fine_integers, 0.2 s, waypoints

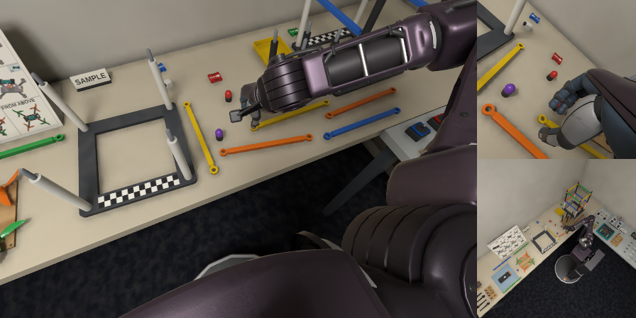R 419 -187 908, 0 1 -100, 100 -8 0, 27, tips 13 20 105, 18 59 105, 3 59 105, -10 59 103, -23 62 92. Base. Head -23 60. Camera 111 -28 1328, 45 -19 -87, -39 -92 0
41888,-18704,90848,-23032,-21249,-58,2671,1260,1985,10455,1789,5901,10539,330,5930,10521,-1026,5932,10252,-2307,6151,9176,0,0,0,-3985,10551

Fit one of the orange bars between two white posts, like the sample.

41911,-22189,86414,-24018,-20293,-5,2729,1272,1959,10461,1787,5891,10539,379,5913,10522,-1029,5927,10255,-2303,6150,9174,13,12,3,-3986,10551
